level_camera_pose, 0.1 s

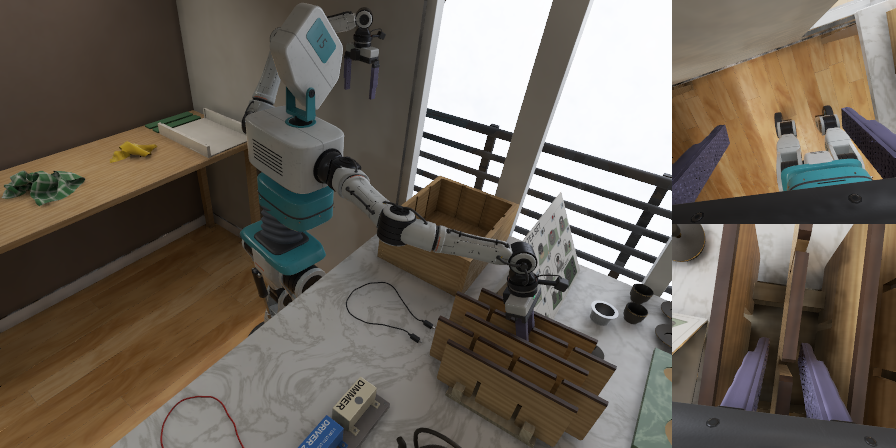R 524 880 714, 26 95 -20, -60 0 -80, 34. L 110 548 1641, 0 100 0, 66 0 -75, 128. Base. Camera 982, 2 59 81, 100 -4 0
R631720429526595480440500420034 L527637660500600500566500425128 B500500500

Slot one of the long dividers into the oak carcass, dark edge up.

R631724429526595481440500420000
